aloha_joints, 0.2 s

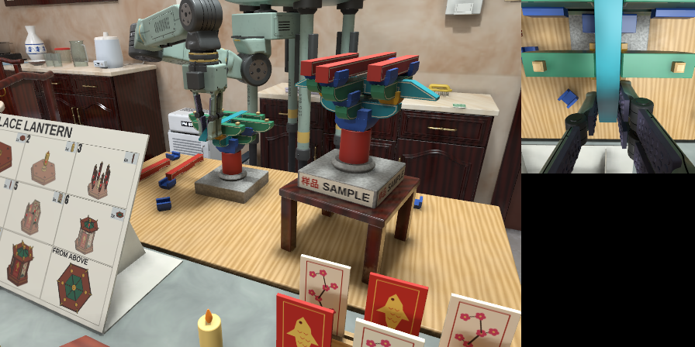R joints 17 104 -77 102 -74 99 -113, 614 285 192, 1 0 -100, -37 93 -1, 19. Torso joints 615. Base. Camera 1069 962 421, -62 -68 -39, -73 68 -2
[0.290, 1.821, -1.347, 1.780, -1.284, 1.735, -1.980, 0.16, 0.615, 0.000, 0.000, 0.000]

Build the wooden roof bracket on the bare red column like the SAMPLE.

[0.290, 1.821, -1.347, 1.780, -1.284, 1.735, -1.980, 0.28, 0.615, 0.000, 0.000, 0.000]
